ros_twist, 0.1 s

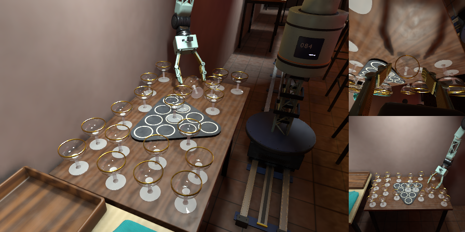R 487 -547 65, 52 42 -74, -62 79 1, 114. Base. Camera 1615 -165 647, -75 -33 -57, -40 92 0

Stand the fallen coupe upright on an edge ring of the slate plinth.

twist: {linear: {x: 0.001, y: -0.002, z: -0.055}, angular: {x: 0.00, y: 0.00, z: 0.00}}
gripper: {position: 0.114}
cmd_vel: {linear: {x: 0.000, y: 0.000}, angular: {z: 0.00}}
